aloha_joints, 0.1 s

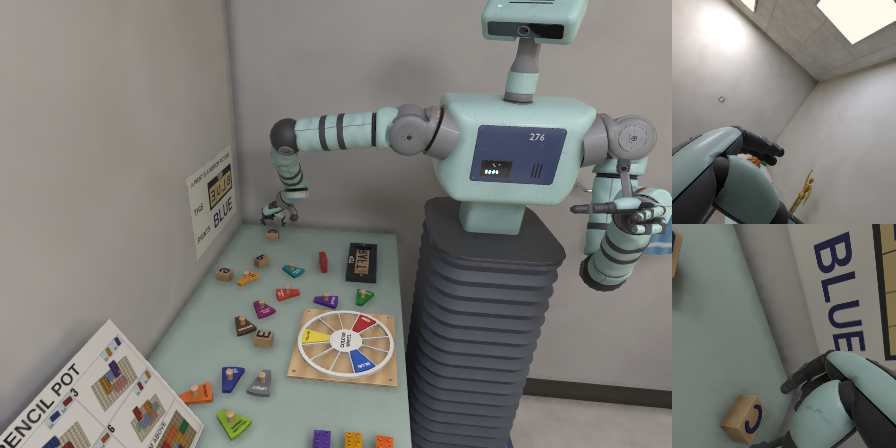R joints -4 87 -125 89 -4 -48 -145, -267 -654 75, -46 1 -89, 0 -100 0, 37, tips 12 5 104, 13 73 106, 5 37 62. L joints 22 0 -13 129 35 -55 88, 455 8 480, 31 -95 4, -92 -31 -24, 81, tips 13 10 103, 18 -89 104, 3 -89 105. Torso joints 333. Base. Camera 1023 -324 710, -90 -8 -43, -10 99 3
[0.379, -0.002, -0.233, 2.258, 0.618, -0.957, 1.533, 1.00, 0.013, 0.010, 0.103, 0.018, -0.089, 0.104, 0.003, -0.089, 0.105, -0.074, 1.510, -2.186, 1.550, -0.065, -0.839, -2.538, 0.46, 0.012, 0.005, 0.104, 0.013, 0.073, 0.106, 0.005, 0.037, 0.062, 0.333, 0.000, 0.000, 0.000]

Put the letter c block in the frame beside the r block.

[0.379, -0.002, -0.232, 2.258, 0.618, -0.957, 1.533, 1.00, 0.013, 0.010, 0.103, 0.018, -0.089, 0.104, 0.003, -0.089, 0.105, -0.081, 1.467, -2.196, 1.503, -0.043, -0.893, -2.577, 0.47, 0.012, 0.005, 0.104, 0.013, 0.074, 0.106, 0.005, 0.037, 0.063, 0.333, 0.000, 0.000, 0.000]
